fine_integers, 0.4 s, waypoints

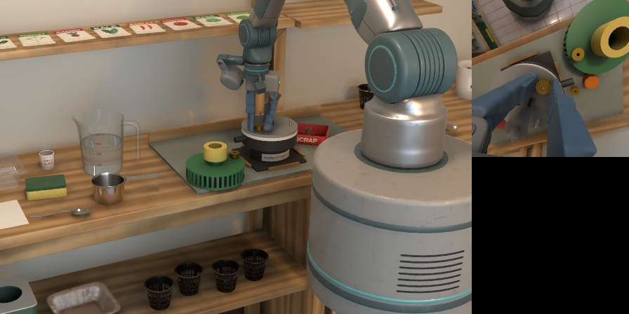R 608 176 115, 0 0 -100, 32 95 1, 23. Base. Camera -1252 515 867, 90 -14 -41, -15 -99 2
60783,17633,11503,5105,30960,76,2309,0,0,0

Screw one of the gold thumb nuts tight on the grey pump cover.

61478,16918,11451,18121,25714,80,1814,4,-7,-8
